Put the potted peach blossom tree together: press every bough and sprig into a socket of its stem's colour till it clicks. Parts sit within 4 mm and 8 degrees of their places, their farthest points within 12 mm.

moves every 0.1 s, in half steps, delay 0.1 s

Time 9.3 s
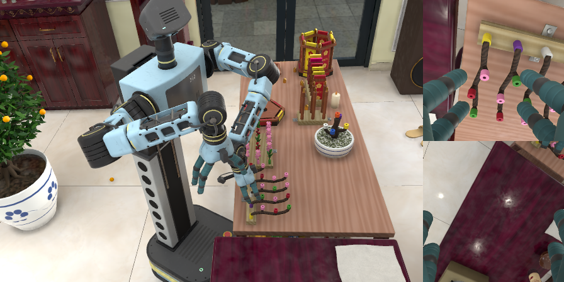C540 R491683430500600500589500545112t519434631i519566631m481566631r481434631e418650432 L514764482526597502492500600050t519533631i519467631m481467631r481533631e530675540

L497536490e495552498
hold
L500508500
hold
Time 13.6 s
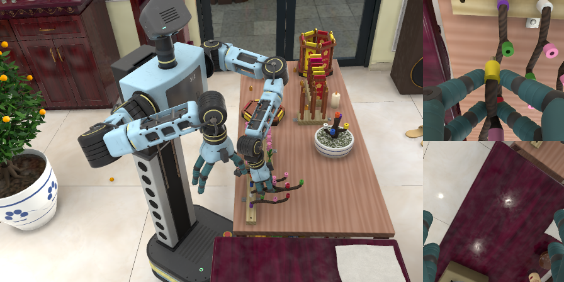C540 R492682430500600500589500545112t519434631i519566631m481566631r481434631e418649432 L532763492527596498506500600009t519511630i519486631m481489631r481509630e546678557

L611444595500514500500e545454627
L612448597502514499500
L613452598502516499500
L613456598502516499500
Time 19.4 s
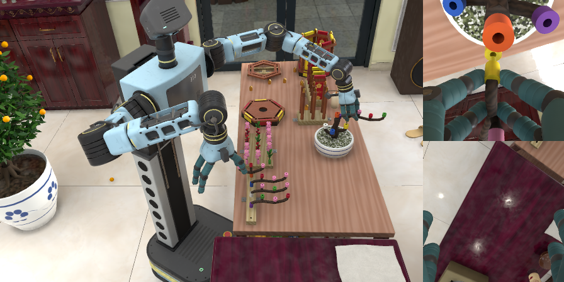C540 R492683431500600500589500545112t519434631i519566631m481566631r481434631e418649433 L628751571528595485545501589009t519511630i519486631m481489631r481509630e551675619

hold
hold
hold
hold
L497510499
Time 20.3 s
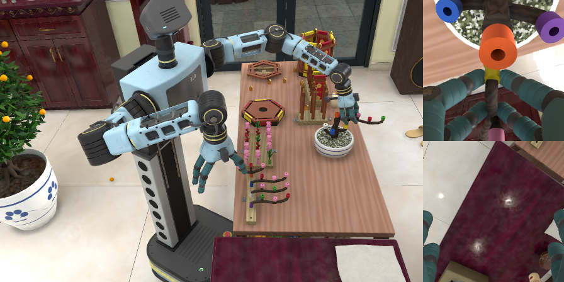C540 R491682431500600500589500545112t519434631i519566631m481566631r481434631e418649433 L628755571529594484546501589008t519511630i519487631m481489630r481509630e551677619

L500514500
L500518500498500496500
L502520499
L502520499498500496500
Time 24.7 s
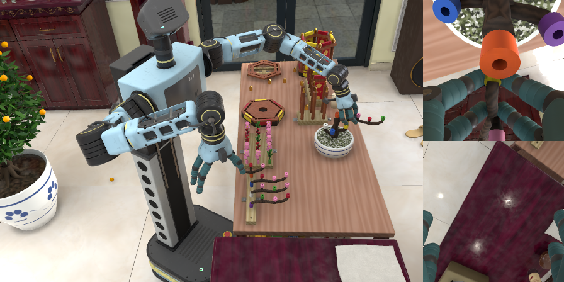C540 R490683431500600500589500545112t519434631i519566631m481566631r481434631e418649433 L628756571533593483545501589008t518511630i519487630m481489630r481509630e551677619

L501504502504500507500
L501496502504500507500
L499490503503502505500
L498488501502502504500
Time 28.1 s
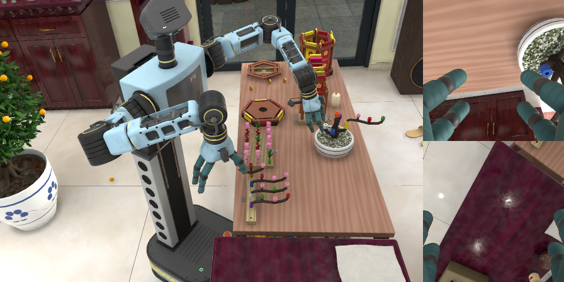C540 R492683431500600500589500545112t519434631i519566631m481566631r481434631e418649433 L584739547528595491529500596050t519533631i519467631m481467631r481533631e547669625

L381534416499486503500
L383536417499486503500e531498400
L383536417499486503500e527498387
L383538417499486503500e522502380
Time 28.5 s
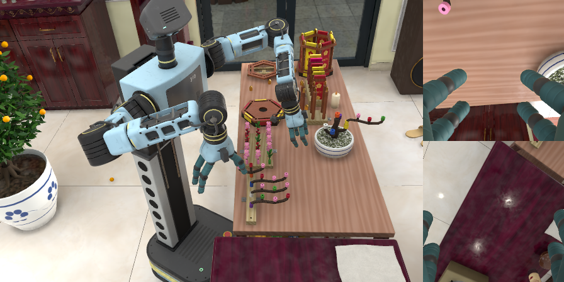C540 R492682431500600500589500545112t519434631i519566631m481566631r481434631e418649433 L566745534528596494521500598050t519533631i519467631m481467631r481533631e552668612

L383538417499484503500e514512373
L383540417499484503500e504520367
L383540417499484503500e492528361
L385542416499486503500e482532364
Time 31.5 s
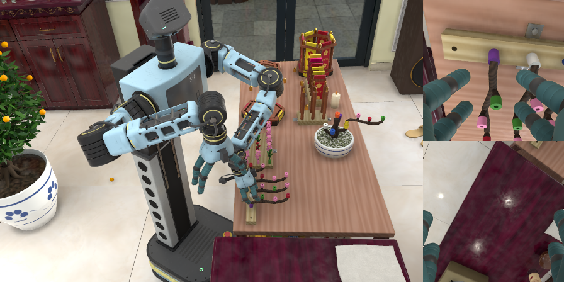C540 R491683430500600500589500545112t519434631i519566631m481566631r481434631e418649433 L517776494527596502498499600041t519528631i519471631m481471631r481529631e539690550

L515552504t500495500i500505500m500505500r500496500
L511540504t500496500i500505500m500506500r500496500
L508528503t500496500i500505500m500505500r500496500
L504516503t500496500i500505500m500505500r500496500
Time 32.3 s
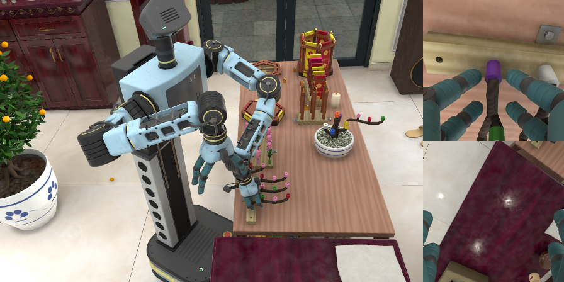C540 R491683430500600500589500545112t519434631i519566631m481566631r481434631e418649433 L519786494527596502498499600020t519518631i519482631m481483631r481520631e538695551

Lt500496500i500505500m500505500r500496500
Lt500496500i500505500m500505500r500496500
Lt500496501i500501500m500506500r500501501
Lt500501500r500502500
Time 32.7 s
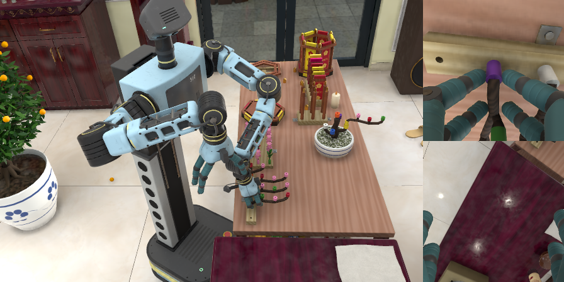C540 R491683430500600500589500545112t519434631i519566631m481566631r481434631e418649433 L519786494527596502498499600013t519515631i519486632m481488631r481516631e538695551

Lt500499499i500503499m500502499r500499500
Lt500491496i500516494m500512494r500486495
Lt500482492i500527486m500522487r500474488
L499486503t500477489i500533480m500530481r500468482
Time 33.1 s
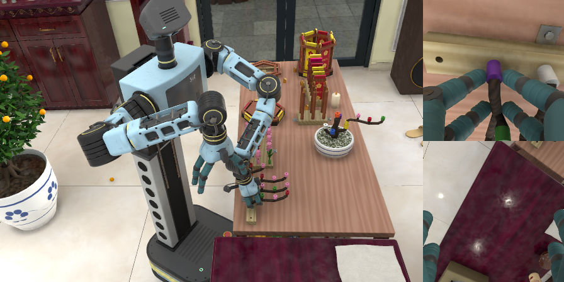C540 R491683430500600500589500545112t519434631i519566631m481566631r481434631e418649433 L519786494527596502498499600012t519514631i519487631m481491631r481515631e538695551

L499462503m500529481r500470483e510474502
L507436510498498501500e520458510
L522412523498492501500t500479489r500472484e536442527
L543402541500486500500
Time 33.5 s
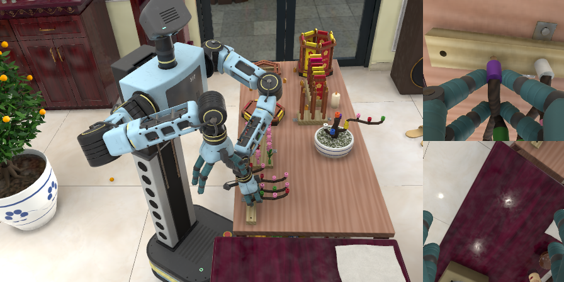C540 R491683430500600500589500545112t519434631i519566631m481566631r481434631e418649433 L520780495527596501497499600009t519513630i519488631m481492631r481513630e541689552

L563404560501478502500
L577412576501474502500
L587422587499470503500
L593432590501470502500e546454607
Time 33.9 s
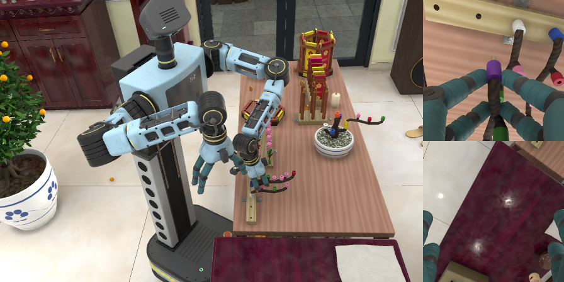C540 R491683430500600500589500545112t519434631i519566631m481566631r481434631e418649433 L528767502526597503488500599009t519513630i519488631m481492631r481513630e548682561

Re503498501 L598440595501468502500e537456611
L599446596501468502500e526462612
L599452598501468502500e518468614
L600456600503470501500
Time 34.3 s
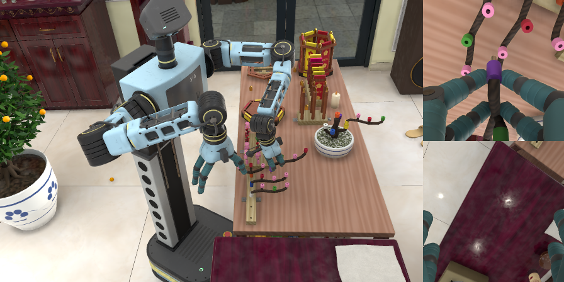C540 R491683430500600500589500545112t519434631i519566631m481566631r481434631e418649433 L543756516524597507472500596009t519513630i519488631m481492631r481513630e554675580

L602458599503470501500
L602460599502468499500
L603462601502468499500
L603464601502468499500e485490592
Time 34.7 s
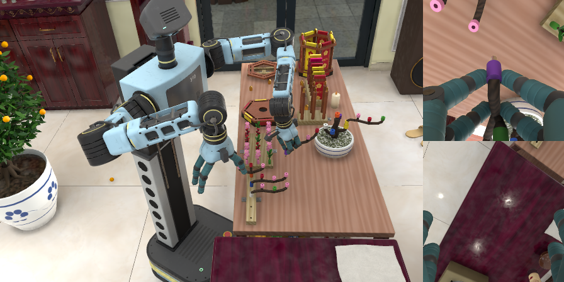C540 R491683431500600500589500545112t519434631i519566631m481566631r481434631e418649433 L561749534521597511454500589009t519513630i519488631m481492631r481513630e555671602

L603466601502470499500e482488578
L602466599504470498500
L602468599504468498500
L603468601503468496500
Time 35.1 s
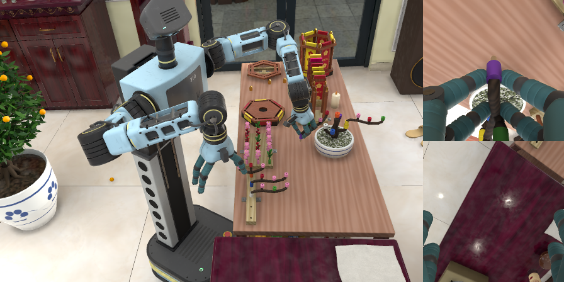C540 R492683431500600500589500545112t519434631i519566631m481566631r481434631e418649433 L576744548519597515441499581009t519513630i519488631m481492631r481513630e553670612

L603470601503470496500
L603472601503470496500
L603472601503470496500
L605474600503470496500e495494509
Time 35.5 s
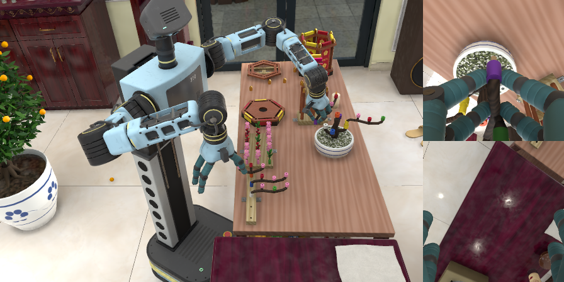C540 R492683431500600500589500545112t519434631i519566631m481566631r481434631e418649433 L592739564517597519428499570009t519513630i519488631m481492631r481513630e550670621

L603478601505470496500
L602484599505470496500
L601490597504472494500
L589508586504478494500
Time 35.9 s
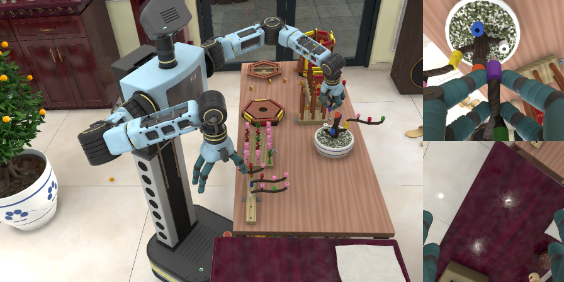C540 R492683431500600500589500545112t519434631i519566631m481566631r481434631e418649433 L609736580514596523418499557009t519513630i519488631m481492631r481513630e549670622

L565532564503486496500
L540550541503492496500
L519554520
L506544508
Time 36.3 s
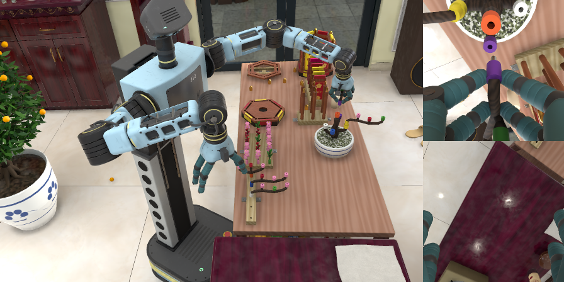C540 R492682431500600500589500545112t519434631i519566631m481566631r481434631e418649433 L621739591513596525412499548009t519513630i519488631m481492631r481513630e551672619

L501526502
hold
hold
hold
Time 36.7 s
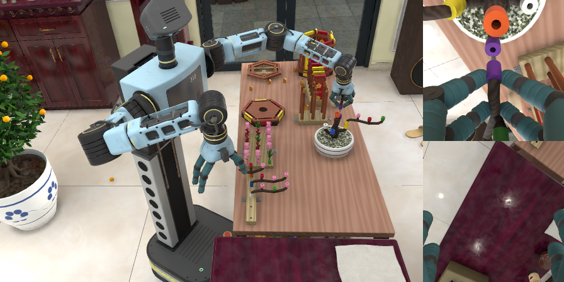C540 R492683431500600500589500545112t519434631i519566631m481566631r481434631e418649433 L623745592514596526412500547009t519513630i519488631m481492631r481513630e551674617

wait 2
L496498500
L495498498
L495498498
hold
L496498500
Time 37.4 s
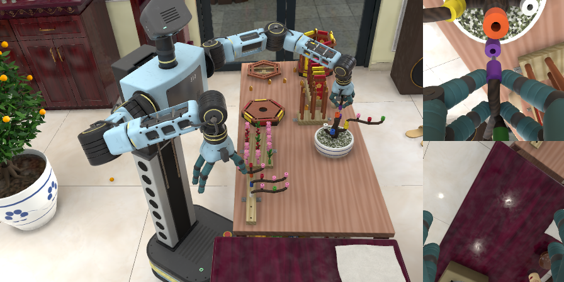C540 R492683431500600500589500545112t519434631i519566631m481566631r481434631e418649433 L622745592514596526412500548009t519513630i519488631m481492631r481513630e551674618

hold
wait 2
L499500498504502500500
L501502497508504498500
L501506497508504498500
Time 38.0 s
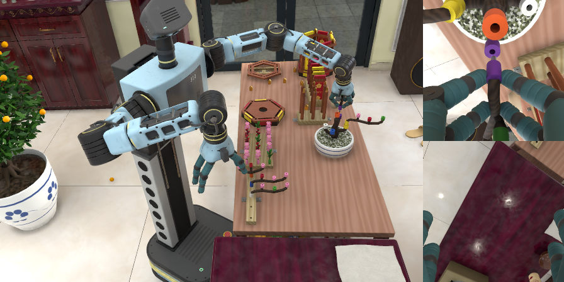C540 R492682431500600500589500545112t519434631i519566631m481566631r481434631e418649433 L622745592514595527412500548009t519513630i519488631m481492631r481513630e551674617

L499512498
L497518499
L496522502
L496516502
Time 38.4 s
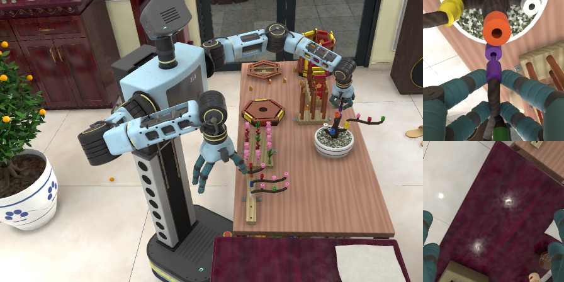C540 R492683431500600500589500545112t519434631i519566631m481566631r481434631e418649433 L623748591515595529413499549009t519513630i519488631m481492631r481513630e552675616

L498510501
Lt500480490i500532479
L497500499
hold
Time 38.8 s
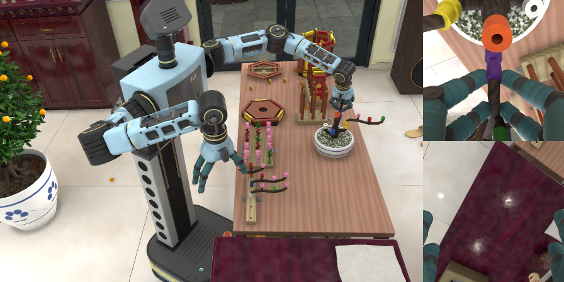C540 R492683431500600500589500545112t519434631i519566631m481566631r481434631e418649433 L623750591515594529413499549009t519513630i519488631m481492630r481513630e552676615

hold
L498510501
L498524501502500499500e506504486
Re505504497 L498528501504500498500
L496524502505498497500
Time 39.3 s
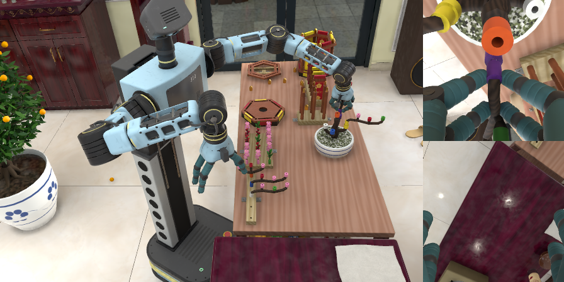C540 R492682431500600500589500545112t519434631i519566631m481566631r481434631e418649433 L623752592515594530413498549009t519513630i519488631m481492630r481513630e552676614

L496518502505500497500
L497522504505500497500
L499524503
L500528504504500498500t500479490i500531481m500529481r500471483
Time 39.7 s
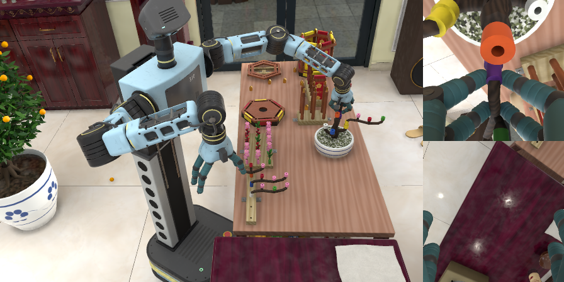C540 R491682430500600500589500545112t519434631i519566631m481566631r481434631e418650432 L623753592517593532413499549008t518513630i519488630m481492630r481513630e553676613

L500530504504500498500
L500530504504500500500
L500530504504500500500
L500528504
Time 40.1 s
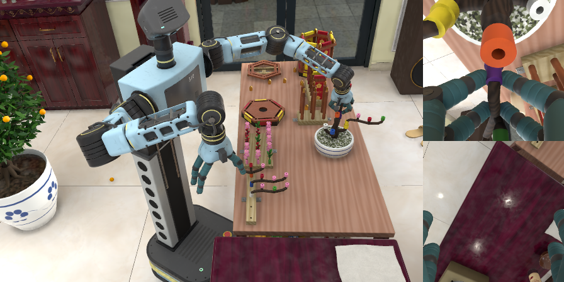C540 R491683430500600500589500545112t519434631i519566631m481566631r481434631e418650432 L623753592518593533413500549008t518513630i519488630m481492630r481512630e553677612

L499518503499500503500
L499506503495500504500
L496498502494500505500
L496492502494500505500
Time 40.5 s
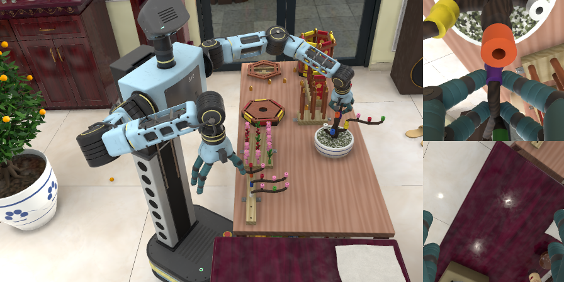C540 R491683430500600500589500545112t519434631i519566631m481566631r481434631e418650432 L623753592517593532413499549008t518513630i519488630m481492630r481512630e553677613

L496492500
L496492500
hold
hold
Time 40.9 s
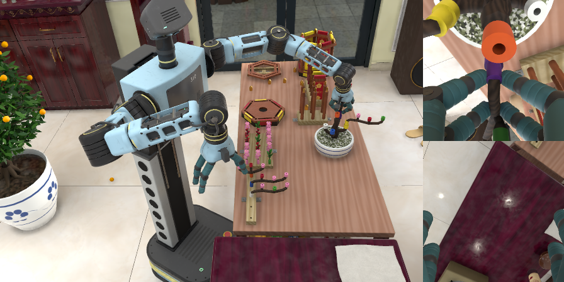C540 R492683431500600500589500545112t519434631i519566631m481566631r481434631e418650432 L623753592514594530413498549009t518513630i519488630m481492630r481512630e552676614

hold
Lt500484493i500525487m500523487r500478489
Lt500494498i500509497m500508497r500492497
Lt500501500i500499500m500499500r500501500
Lt500503500i500497500m500497500r500503500
Lt500505500i500495500m500496500r500505500
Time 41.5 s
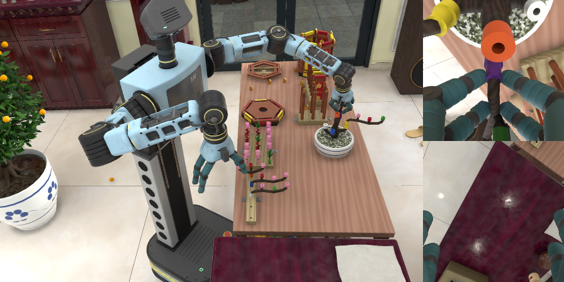C540 R492682431500600500589500545112t519434631i519566631m481566631r481434631e418650432 L623752592515594530413498549012t518514631i519486631m481490631r481514630e552676614

Lt500518500i500483499m500478499r500518500
Lt500518500i500482499m500476499
Lt500513501i500486500m500482500
Lt500505500
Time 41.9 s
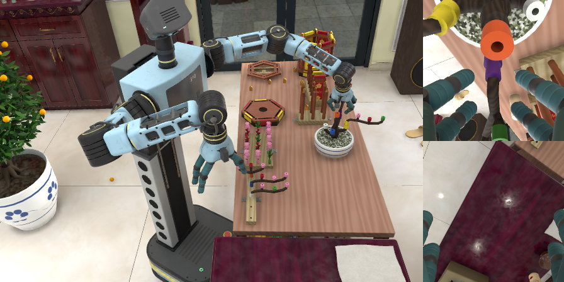C540 R492682431500600500589500545112t519434631i519566631m481566631r481434631e418650432 L622752592515594529413498549046t518532631i519470631m481469631r481530631e552676614

Lr500503500
L497494499
L493476495
L486454485500502500500
L463436465498508501500
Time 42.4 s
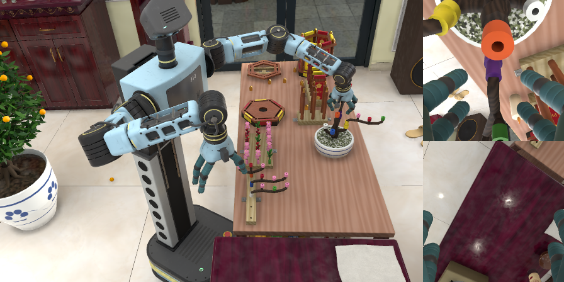C540 R492683431500600500589500545112t519434631i519566631m481566631r481434631e418650432 L622750591515594529413498549050t518533631i519468631m481467631r481533631e552675615

L440432445499514503500
L414444429497522504500e490472525
L398462419498526505500
L386482413496530506500
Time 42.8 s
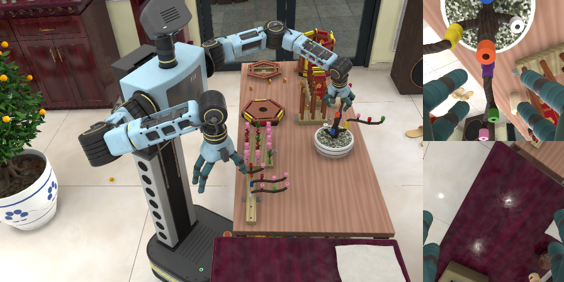C540 R492682431500600500589500545112t519434631i519566631m481566631r481434631e418650432 L613741582516595527417498556050t518533631i519468631m481467631r481533631e550671620

L381496411496532506500
L379506412496534506500
L377514413496534506500e505494487
L377522413498534505500
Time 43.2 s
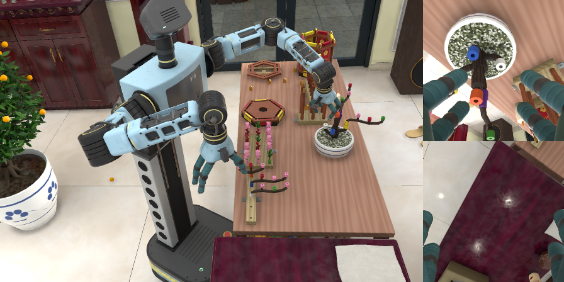C540 R492683431500600500589500545112t519434631i519566631m481566631r481434631e418650432 L597740569518596523427498568050t518533631i519468631m481467631r481533631e549670622

L377526413497534504500
L377528413497534504500
L378532415495534504500
L378534415497534504500
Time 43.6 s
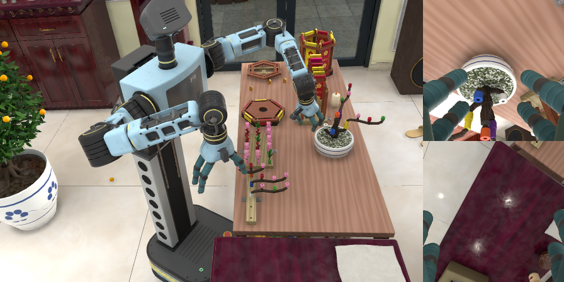C540 R492683431500600500589500545112t519434631i519566631m481566631r481434631e418650433 L578743555521596519441497581050t518533631i519468631m481467631r481533631e551670617

L378536415497534504500e521504421
L378538415497534504500e520506408
L378538415497534504500e516510401
L379540417496534502500e510514393
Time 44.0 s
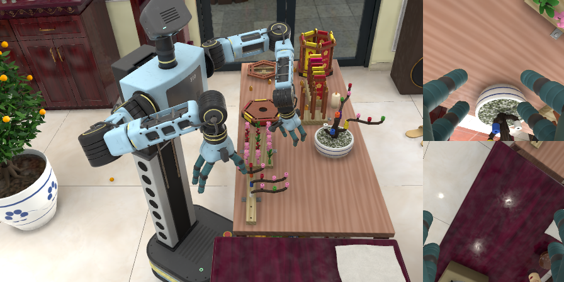C540 R492682431500600500589500545112t519434631i519566631m481566631r481434631e418650432 L560749541523596514457497590050t518533631i519468631m481467631r481533631e554671606

L379542417496534502500
L379544417498534501500
L382546418498534501500
L384548419498534501500
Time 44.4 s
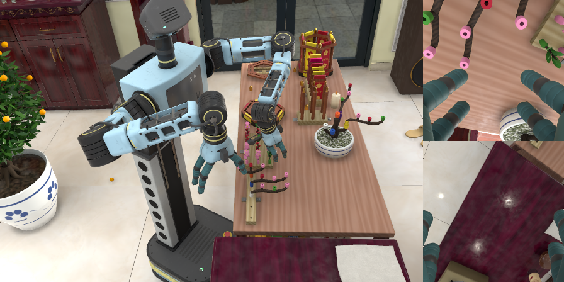C540 R491683430500600500589500545112t519434631i519566631m481566631r481434631e418650432 L541755527525596509474498597050t518533631i519468631m481467631r481533631e555673588

L388550421497532499500
L400552429497528499500e460542391
L416552439497522499500e459538407
L440550456
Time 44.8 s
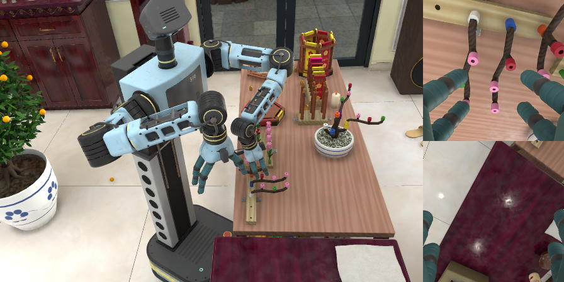C540 R491683430500600500589500545112t519434631i519566631m481566631r481434631e418650432 L524763514527596504491498600050t518533631i519468631m481467631r481533631e551680568

L462544472498508501500
L480530486
L491516495
hold
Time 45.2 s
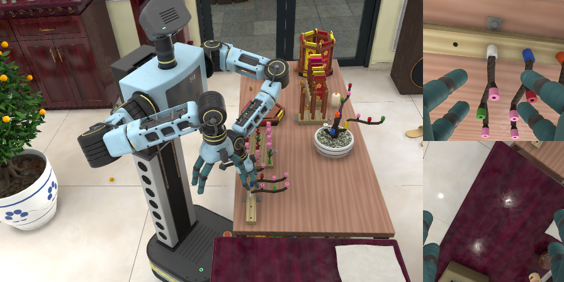C540 R491683430500600500589500545112t519434631i519566631m481566631r481434631e418650432 L516770508527596502497498600050t518533631i519468631m481467631r481533631e546685559

hold
hold
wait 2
L502500504
hold
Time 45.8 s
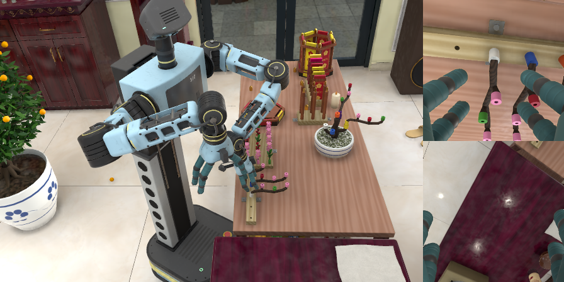C540 R491683430500600500589500545112t519434631i519566631m481566631r481434631e418650432 L516771507527596502498499600050t518533631i519468631m481467631r481533631e546686559

hold
hold
L504516505t500495500i500505500m500505500r500495500
L510532506499502498500
L514550506t500495500i500505500m500505500
